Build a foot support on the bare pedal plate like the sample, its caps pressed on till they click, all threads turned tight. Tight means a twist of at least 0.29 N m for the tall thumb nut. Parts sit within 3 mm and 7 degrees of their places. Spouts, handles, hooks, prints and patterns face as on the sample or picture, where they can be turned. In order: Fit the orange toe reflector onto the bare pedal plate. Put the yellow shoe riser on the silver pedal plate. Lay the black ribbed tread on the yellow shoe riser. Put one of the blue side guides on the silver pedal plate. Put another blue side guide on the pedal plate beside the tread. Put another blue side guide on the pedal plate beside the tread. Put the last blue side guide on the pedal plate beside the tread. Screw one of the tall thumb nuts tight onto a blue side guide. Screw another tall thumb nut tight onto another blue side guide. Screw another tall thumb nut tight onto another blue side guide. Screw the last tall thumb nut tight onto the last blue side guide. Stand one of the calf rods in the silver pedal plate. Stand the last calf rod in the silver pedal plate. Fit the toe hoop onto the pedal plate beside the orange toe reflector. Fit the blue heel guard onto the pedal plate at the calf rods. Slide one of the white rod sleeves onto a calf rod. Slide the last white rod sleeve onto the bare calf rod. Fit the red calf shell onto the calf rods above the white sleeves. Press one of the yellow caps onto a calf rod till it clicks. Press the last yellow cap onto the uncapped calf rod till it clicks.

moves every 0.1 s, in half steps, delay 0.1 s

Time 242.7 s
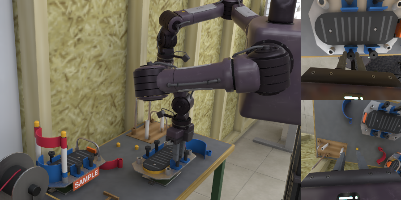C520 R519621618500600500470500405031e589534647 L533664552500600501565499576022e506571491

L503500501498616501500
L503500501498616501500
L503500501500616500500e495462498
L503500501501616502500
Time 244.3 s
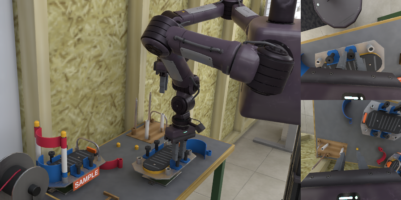C520 R519621618500600500470500405031e589534647 L533664552500600499415499448022e512542506

L503500503502618499500e489498481
L503500503501618497500e489502479
L503500503501616497500e489500481
L503500503501616497500e490500482
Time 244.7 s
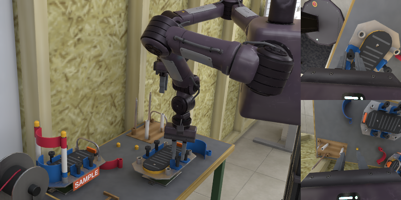C520 R519621618500600500470500405031e589534647 L533664552499600500406499534022e512542506

L503500503499616498500e487502480
L503500503499616498500e491498484
L503500503499616498500e495494489
L503500503499608498500
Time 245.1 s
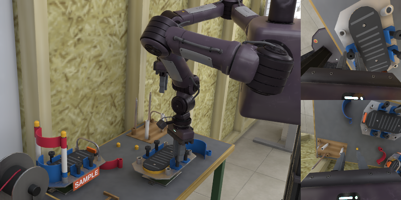C520 R519621618500600500470500405031e589534647 L533664552499600500466499594022e512542506

L503500501499568498500
hold
hold
hold
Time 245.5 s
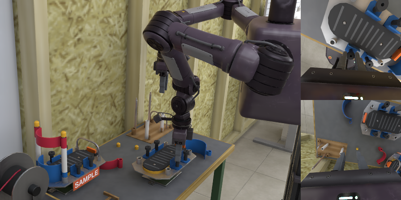C520 R519621618500600500470500405031e589534647 L533664552500600501518500598022e513539508

L503500501497500499510
L503500501497500499509
hold
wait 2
L503502503500500500500
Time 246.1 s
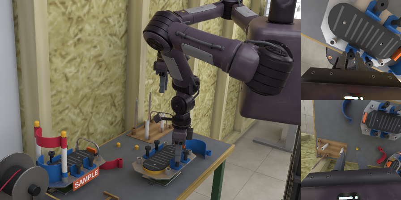C520 R519621618500600500470500405031e589534647 L533664552500600500518500598031e513539508

L503502503500474500500
L504502500498426501500
L503502501498394501500
L503502501500386500500
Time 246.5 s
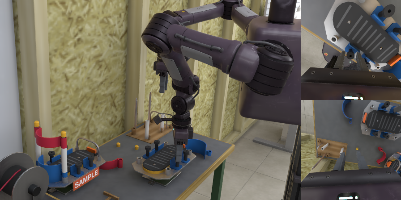C520 R519621618500600500470500405031e589534647 L533664552500600500492500600031e512541506

L503502501500384500500
L503502501500384500500
L503500501500384500500
L503500501500384500500
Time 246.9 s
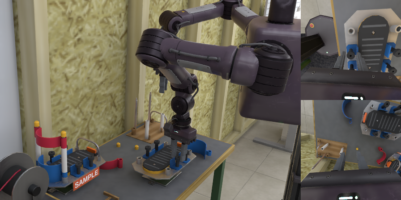C520 R519621618500600500470500405031e589534647 L533664552500600500418500558031e508551501

L501502502498384501500
L501502502498384501500
L503502501500382500500
L503502501500384500500
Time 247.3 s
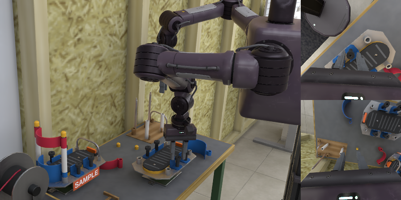C520 R519621618500600500470500405031e589534647 L533664552500600500404500473031e506559496

L503502501498384501500e494530470
L503502501498384501500
L503502503500384500500e495510478
L503502503500384500500e495498483
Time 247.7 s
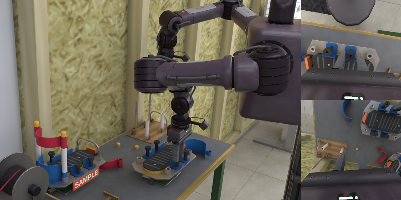C520 R519621618500600500470500405031e589534647 L533664552500600500460500408031e506567492

L503500503498384501500e494492485
L504500500498384501500e495502483
L503500501500384500500e493500479
L503502501500384500500e494498481
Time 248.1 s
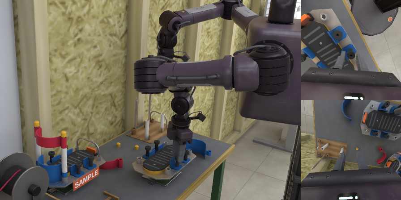C520 R519621618500600500470500405031e589534647 L533664552500600500555500417031e506567492

L503502501500384500500e495500483
L504502500500384500500e494492485
L503502501498384501500
L503500503498382501500e495502483
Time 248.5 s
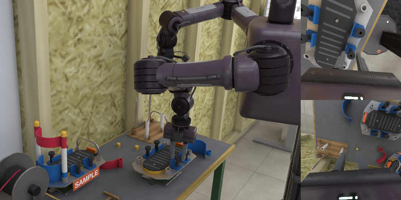C520 R519621618500600500470500405031e589534647 L533664552500600501598500479031e506566493

L503502501500382500500e493500479
L503500501500384500500
L504502500499410498469
L503502501500458500500
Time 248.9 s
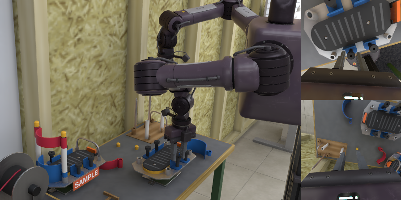C520 R519621618500600500470500405031e589534647 L533664552500600500578500563031e506569492

L501502502500490500500
hold
hold
hold
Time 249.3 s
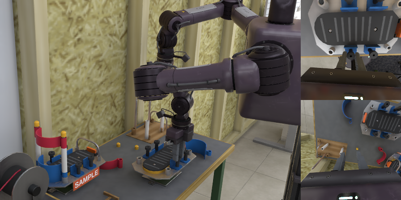C520 R519621618500600500470500405031e589534647 L533664552500600500565500576022e506571491

hold
hold
L503502501499548503500
L503502501501598502500e491466495
L503502501501616502500
